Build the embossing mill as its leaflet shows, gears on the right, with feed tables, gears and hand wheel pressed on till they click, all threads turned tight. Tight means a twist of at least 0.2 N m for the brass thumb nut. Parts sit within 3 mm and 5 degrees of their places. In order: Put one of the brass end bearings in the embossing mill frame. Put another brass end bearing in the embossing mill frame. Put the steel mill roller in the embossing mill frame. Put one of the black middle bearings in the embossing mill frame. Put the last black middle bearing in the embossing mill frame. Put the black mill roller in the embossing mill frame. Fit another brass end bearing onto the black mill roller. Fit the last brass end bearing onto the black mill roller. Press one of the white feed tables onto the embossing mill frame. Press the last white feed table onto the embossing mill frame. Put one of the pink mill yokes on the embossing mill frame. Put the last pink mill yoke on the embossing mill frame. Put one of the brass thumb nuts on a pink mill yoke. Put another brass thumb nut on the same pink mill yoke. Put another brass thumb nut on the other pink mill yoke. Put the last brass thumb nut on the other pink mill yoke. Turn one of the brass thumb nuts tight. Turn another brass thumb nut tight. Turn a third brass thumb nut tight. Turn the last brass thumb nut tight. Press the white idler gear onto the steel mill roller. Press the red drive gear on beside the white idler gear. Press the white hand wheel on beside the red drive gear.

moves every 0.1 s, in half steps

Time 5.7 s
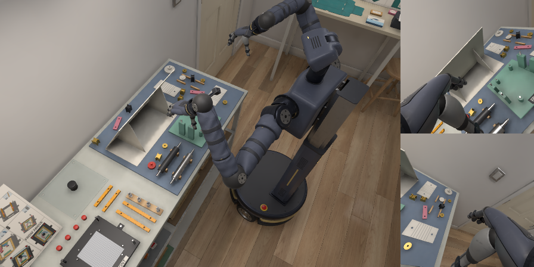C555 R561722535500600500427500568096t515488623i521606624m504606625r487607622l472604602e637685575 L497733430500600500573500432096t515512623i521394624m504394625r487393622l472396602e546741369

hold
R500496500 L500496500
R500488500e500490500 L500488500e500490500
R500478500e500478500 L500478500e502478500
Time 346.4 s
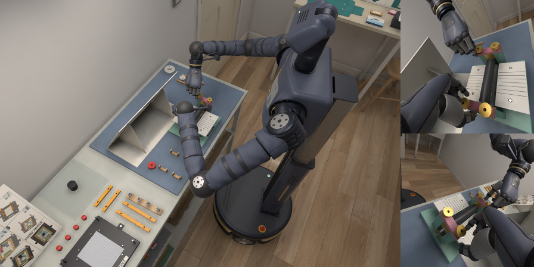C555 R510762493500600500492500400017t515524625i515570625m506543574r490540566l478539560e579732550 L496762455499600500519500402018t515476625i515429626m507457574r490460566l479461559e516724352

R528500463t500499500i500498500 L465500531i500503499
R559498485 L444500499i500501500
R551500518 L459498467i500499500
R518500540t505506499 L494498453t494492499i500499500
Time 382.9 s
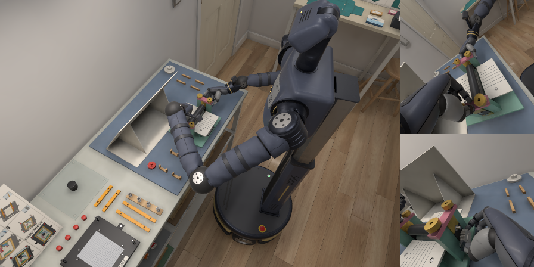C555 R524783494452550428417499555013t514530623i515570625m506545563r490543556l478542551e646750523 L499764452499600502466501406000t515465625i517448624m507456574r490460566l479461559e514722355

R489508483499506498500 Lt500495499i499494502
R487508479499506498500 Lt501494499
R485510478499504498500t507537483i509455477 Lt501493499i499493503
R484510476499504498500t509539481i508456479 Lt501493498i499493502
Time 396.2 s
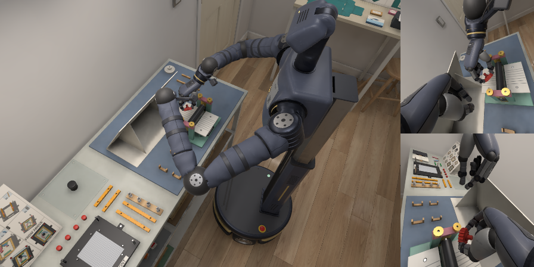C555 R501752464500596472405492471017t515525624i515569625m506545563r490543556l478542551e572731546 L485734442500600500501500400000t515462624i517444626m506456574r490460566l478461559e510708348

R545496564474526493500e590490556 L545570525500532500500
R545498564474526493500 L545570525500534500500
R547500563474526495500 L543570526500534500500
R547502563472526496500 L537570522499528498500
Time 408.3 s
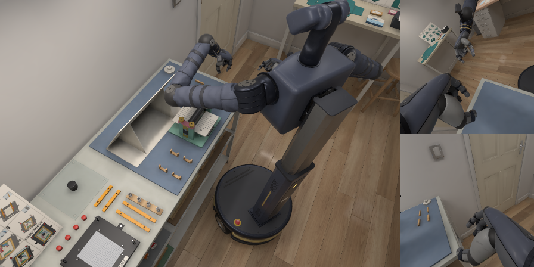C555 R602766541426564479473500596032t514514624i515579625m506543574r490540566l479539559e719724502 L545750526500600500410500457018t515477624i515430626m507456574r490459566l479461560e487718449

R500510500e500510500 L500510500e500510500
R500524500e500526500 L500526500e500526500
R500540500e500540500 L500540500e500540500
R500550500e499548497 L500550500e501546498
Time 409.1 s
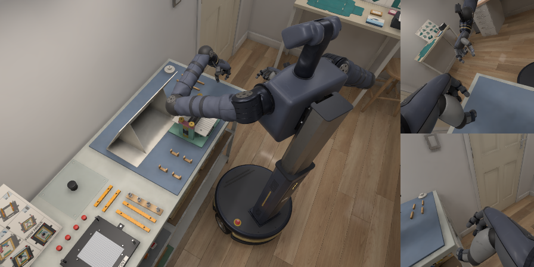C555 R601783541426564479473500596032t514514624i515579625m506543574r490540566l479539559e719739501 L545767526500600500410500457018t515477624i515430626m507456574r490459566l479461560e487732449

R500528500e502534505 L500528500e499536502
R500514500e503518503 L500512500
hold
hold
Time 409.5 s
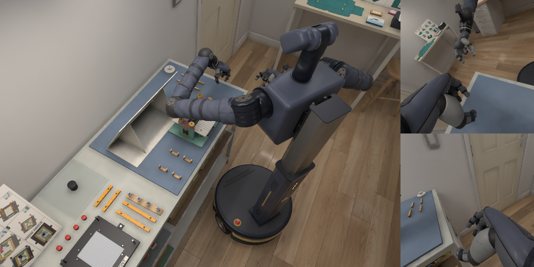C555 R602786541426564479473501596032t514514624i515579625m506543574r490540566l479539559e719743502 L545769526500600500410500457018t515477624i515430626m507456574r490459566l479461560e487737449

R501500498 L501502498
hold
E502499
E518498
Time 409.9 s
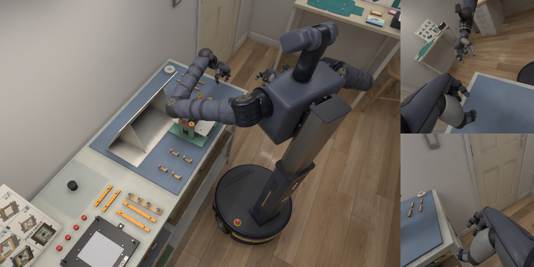C555 R602786541426564479473500596032t514514624i515579625m506543574r490540566l479539559e719743502 L545769526500600500410500457018t515477624i515430626m507456574r490459566l479461560e487737449

E547496
E581493
E610491
E627489
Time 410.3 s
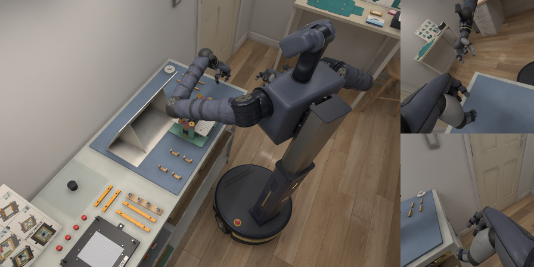C555 R602786541426564479473500596032t514514624i515579625m506543574r490540566l479539559e719743502 L545769526500600500410500457018t515477624i515430626m507456574r490459566l479461560e487737449

E627490
E611491
E580493
hold
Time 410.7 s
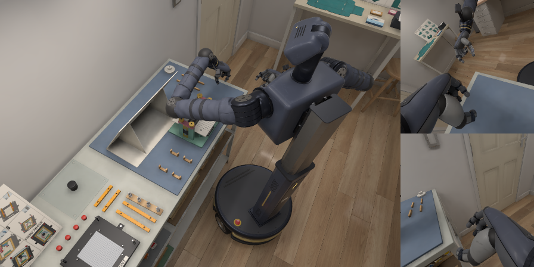C555 R602786541426564479473500596032t514514624i515579625m506543574r490540566l479539559e719743502 L545769526500600500410500457018t515477624i515430626m507456574r490459566l479461560e487737449

hold
hold
hold
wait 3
L492494501503494501500t501504500i500496499
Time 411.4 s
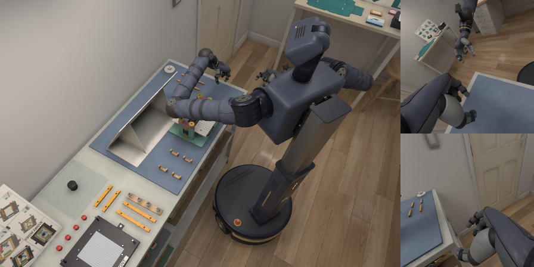C555 R602786541426564479473500596032t514514624i515579625m506543574r490540566l479539559e719743502 L545769526500600500410500457018t515477624i515430626m507456574r490459566l479461560e487737449

L484488501503486503500
L473480501506478506500t500503500
L465474501509470508500i500499500
L461468505510466509500
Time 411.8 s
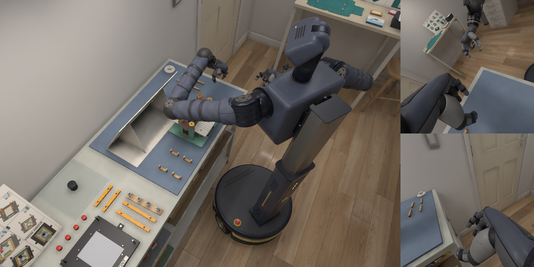C555 R602786541426564479473500596032t514514624i515579625m506543574r490540566l479539559e719743502 L539765526495600504418498443024t515480624i515426625m507456574r490459566l479461560e484735445

L460468505510464509500
L458468506510464509500
L458470508510464509500
L455472515510464509500
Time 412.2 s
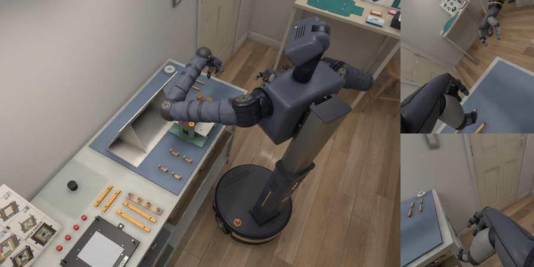C555 R602786541426564479473500596032t514514624i515579625m506543574r490540566l479539559e719743502 L530759528487599509436498424024t515480624i515426625m507456574r490459566l479461560e481731441

L451476523508464510500
L444484534508464510500
L438492548508466512500
L433502565508470510500
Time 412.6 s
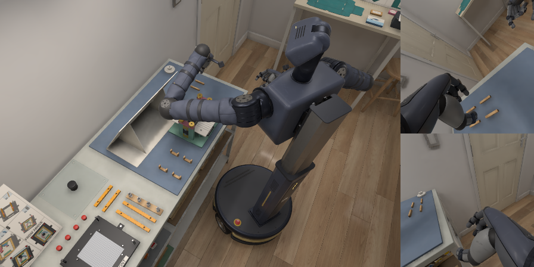C555 R602786541426564479473500596032t514514624i515579625m506543574r490540566l479539559e719743502 L518755535477597510458499409024t515480624i515426625m507456574r490459566l479461560e481729442

L432514578506472511500
L436524585504472511500
L442528585502470512500
L450528576503466514500e529496562
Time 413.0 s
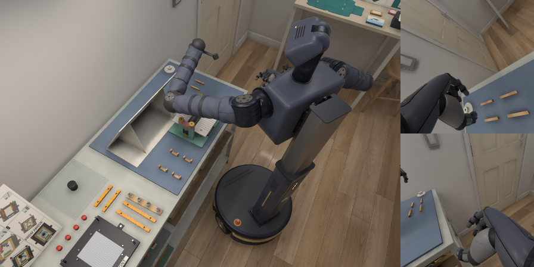C555 R602786541426564479473500596032t514514624i515579625m506543574r490540566l479539559e719743502 L504759552469595506479499402024t515480624i515426625m507456574r490459566l479461560e486730453

R500500500 L459528567501466515500
L467526560501464515500
L472528554501464515500
L471530550501464516500
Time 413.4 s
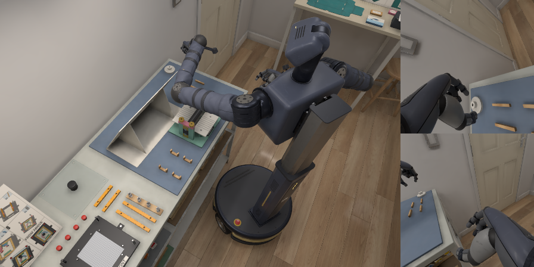C555 R601786541426564479473500596032t514514624i515579625m506543574r490540566l479539559e719743502 L495764565459591496505498400024t515480624i515426625m507456574r490459566l479461560e494730466

L462534549501466515500
L443542543500470513500
L423550535499476511500
L414552521500486506500
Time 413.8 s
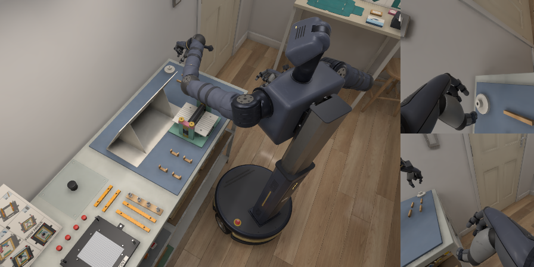C555 R602786541426564479473500596032t514514624i515579625m506543574r490540566l479539559e719743502 L483773574453587486528499404024t515480624i515426625m507456574r490459566l479461560e504729477

L416550507501496504500
L441544501
L470538500
L492522501
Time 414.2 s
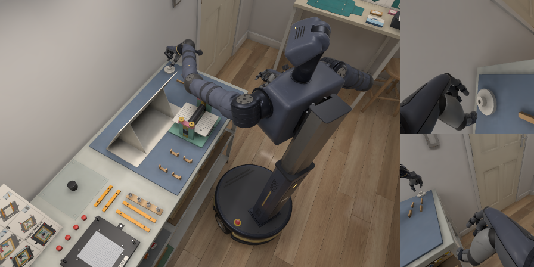C555 R601786541426564479473500596032t514514624i515579625m506543574r490540566l479539559e719743502 L470782575452587485530500405024t515480624i515426625m507456574r490459566l479461560e507730479

hold
L500502500
L499502498
hold
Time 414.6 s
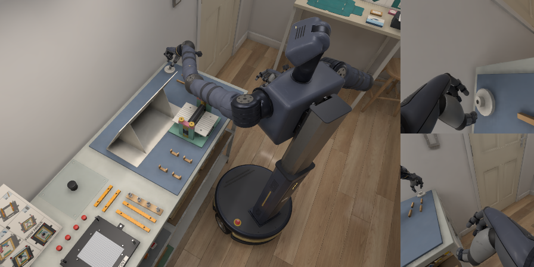C555 R602786541426564479473500596032t514514624i515579625m506543574r490540566l479539559e719743502 L470783575452587486529500404024t515480624i515426625m507456574r490459566l479461560e507731479

hold
L500514500
L500528500
L500534500
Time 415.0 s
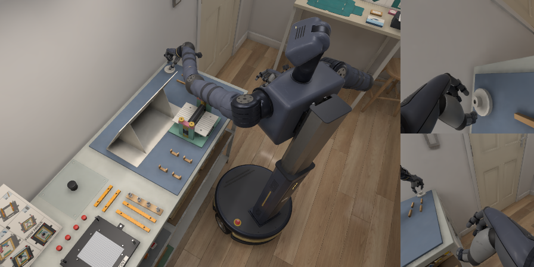C555 R602786541426564479473500596032t514514624i515579625m506543574r490540566l479539559e719743502 L470786575452587485529500404024t515480624i515426625m507456574r490459566l479461560e508732480

L500530500
L500518500
hold
hold
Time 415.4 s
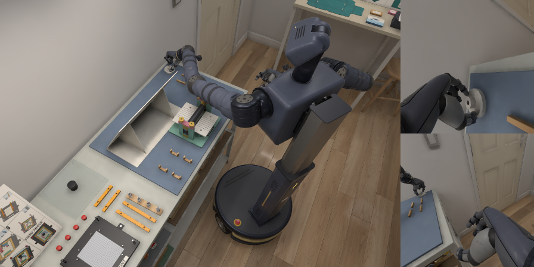C555 R602786541426564479473500596032t514514624i515579625m506543574r490540566l479539559e719743502 L470790575452586486529500404024t515480624i515427625m507456574r490459566l479461560e510733480

Lt500496500i500502500
Lt500495500i500503500
hold
Lt500501500i500503500
Li500503500
Li500503500
Li500503500
Li500504500
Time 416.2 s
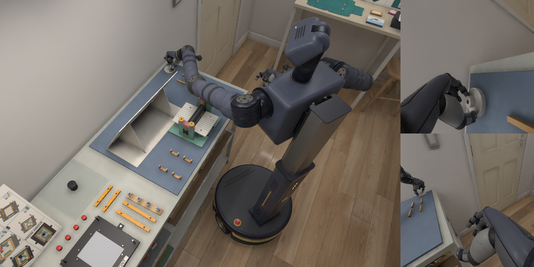C555 R602786541426564479473500596032t514514624i515579625m506543574r490540566l479539559e719743502 L470790575452587486529500404020t515479624i515431625m507456574r490459566l479461560e510733480

hold
Li500504500
Li500504500
Li500504500
Li500502500
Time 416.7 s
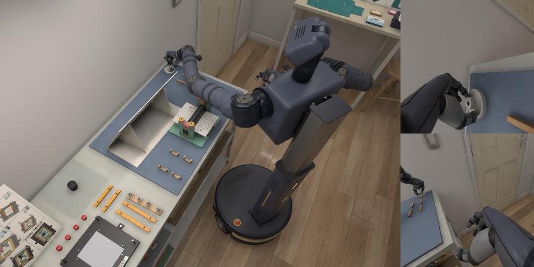C555 R602786541426564479473500596032t514514624i515579625m506543574r490540566l479539559e719743502 L470790575452587486529500404019t515479624i515436625m507456574r490459566l479461560e510733480

Lt501494499i501504499
Lt501491499i501507498m500500497r500500497l500500497
Ll501500497
Lt501493499i501506498m500500497r500500497
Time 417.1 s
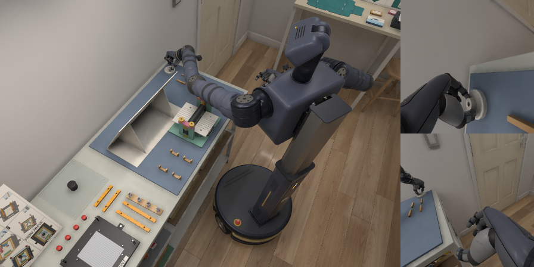C555 R602786541426564479473500596032t514514624i515579625m506543574r490540566l479539559e719743502 L470790575452587485529500404012t515474624i516438625m507456571r490460563l479461557e510733480

Lm500500497r500500497l501499497
Li501506499m500500497
Lm500500497r500500497l500500498
Lm500500497r500499497l500500498
hold
Lm500500497r500499498l500499498
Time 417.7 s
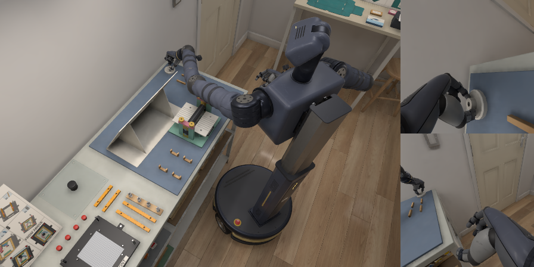C555 R602786541426564479473500596032t514514624i515579625m506543574r490540566l479539559e719743502 L470790575452587486529500404012t515474624i516439625m507456566r490459558l479460553e510733480

hold
hold
Lr499499499l500499499
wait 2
R484492503501498502500t501492500i501509500 L502484499
R465482508499494503500t501486500i501515500 L506464498
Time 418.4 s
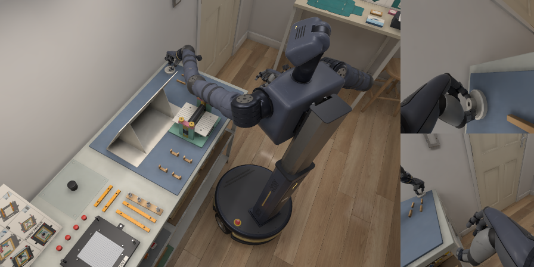C555 R600785542426564479473500596034t515513624i515581625m506543574r490540566l479539559e718744503 L470789575452586485529500404012t516474624i516439625m507456564r490458557l478458551e510733480

R439470514498492505500i500513500 L528444497499504498500t500493499i500507498m500499499e468484481
R422460518496488508500t500493500 L554436490499508496500
R412454519497486510500 L573434486499510496500t500492499i501508498
R410450520499486509500 L580436481500512494500t500490498i501510497
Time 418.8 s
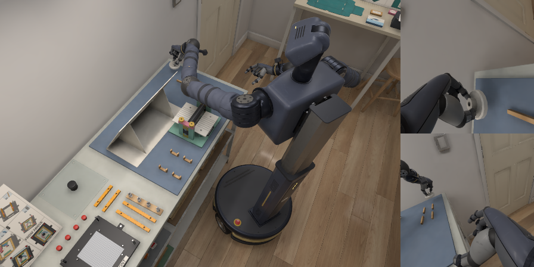C555 R585777545425560471465501594053t515501624i515593625m506543574r490540566l479539559e708750515 L480776573453587488525500403012t515474624i515439625m507455563r490458557l478458551e502731475

R406450521497486510500 L577440472499520492500t501488497i502511496r500499499
R407450523496486508500 L566446458499528490500t501487497i502513496
R406450521496486508500 L551458451500532487500t501485496i502514495
R405452520497488510500 L541466448499534485500t501484495i503516494m500500499
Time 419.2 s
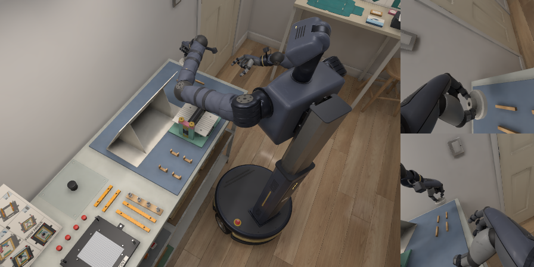C555 R565767549425554462455501589053t515500624i515593625m506543574r490540566l479539559e690754528 L495765565457590497506499400011t515473624i516439625m507455563r490457556l478458551e494731466

R409458512496490508500 L539470442497534486500e457494443
R416468501497492505500 L542470437497536486500
R435480490499494504500 L546470431497536486500
R459492484 L553474425497536484500
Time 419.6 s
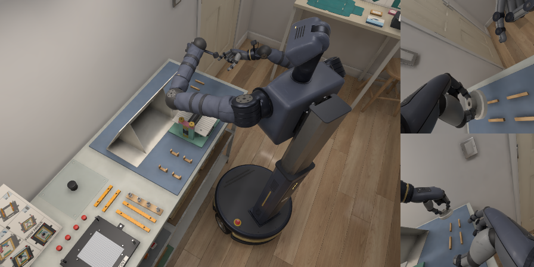C555 R547760550426550456449500586053t515500624i515593625m506543574r490540566l479539559e672757534 L504759553466594505481499402011t515473624i516440625m507455562r490457556l478458551e486730454

R482498489 L561478424497534484500
L567482422495534485500
L569488428494526481500
L567496435492514475500
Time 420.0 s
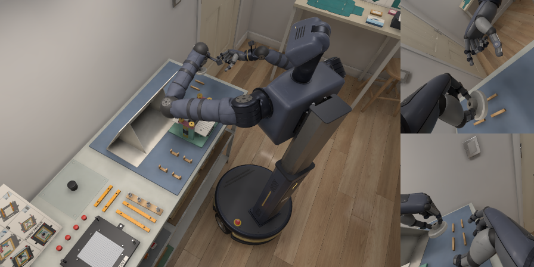C555 R545759548425550456449500586053t515500624i515593625m506543574r490540566l479539559e670759534 L518756537479597509459500409011t515473624i516440625m507455562r490457556l478458551e482730443

L557498449490500472500
L545500464490488470500e499508484
L534502476492482469500e499508484
R500500500 L529504480492480469500t502489498i501510497
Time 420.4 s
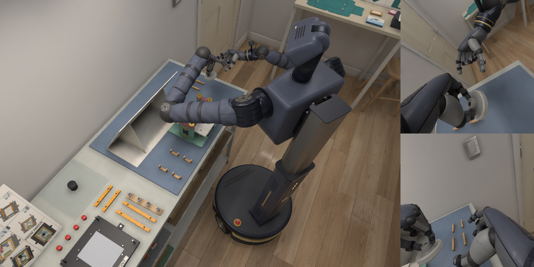C555 R545759548425550456449500586053t515500624i515593625m506543574r490540566l479539559e670758534 L528756528496600504463502407011t515473624i516440625m507455562r490457556l478458551e481732439

L524502483492478471500t501494499i500506499
L519502487492476471500
L514504491494476470500i501507498m500500501
L511504496497476472500t501493499
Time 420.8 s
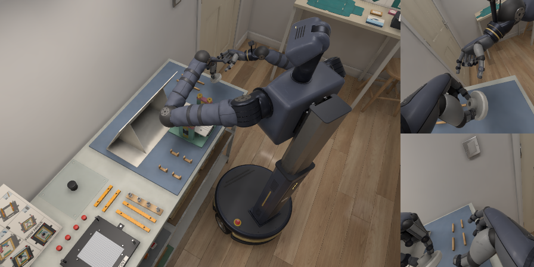C555 R545759548425550456449500586053t515500624i515593625m506543574r490540566l479539559e670759534 L534757525521598499482503402012t515474624i515439626m507455562r490457556l478458551e481736435

L506502500499478471500
L503504503499478471500
L500506506501476472500
L497506510501476472500
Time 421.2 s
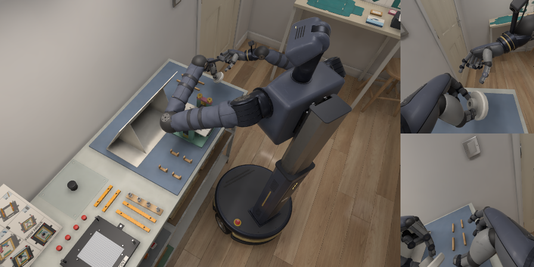C555 R545759548425550456449500586053t515500624i515593625m506543574r490540566l479539559e670759534 L535757526541591504500505400012t515474624i516439625m507455563r490457556l478458551e482740430

L494504513503476472500
L493504515503478472500
L491506518505478471500
L491506518505476471500
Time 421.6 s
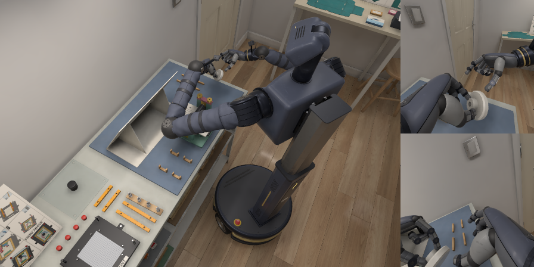C555 R545759548425550456449500586053t515500624i515593625m506543574r490540566l479539559e670759534 L534758529558580514518505402012t515474624i516439625m507455563r490457556l478458551e484744425

L489506518506476473500
L488506521506476473500
L487506523506476473500
L485506524507476472500
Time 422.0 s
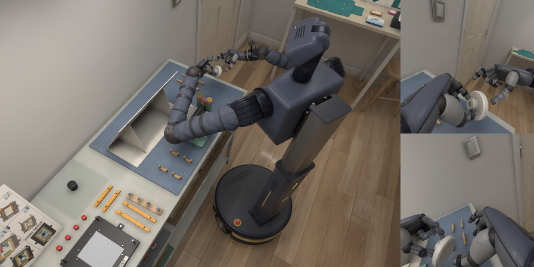C555 R545759548425550456449500586053t515500624i515593625m506543574r490540566l479539559e670759534 L532759534569566529536503407012t515474624i516439625m507455563r490457556l478458551e487749422

L485506524508478474500
L486506522507480477500
L489504517504484482500
L494502513504488488500
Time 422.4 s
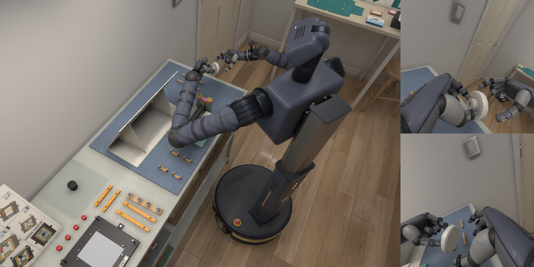C555 R545759548425550456449500586053t515500624i515593625m506543574r490540566l479539559e670759534 L530759539574553541548500412012t515474624i516439625m507455563r490457556l478458551e491754421

hold
hold
hold
R495502497497500503500
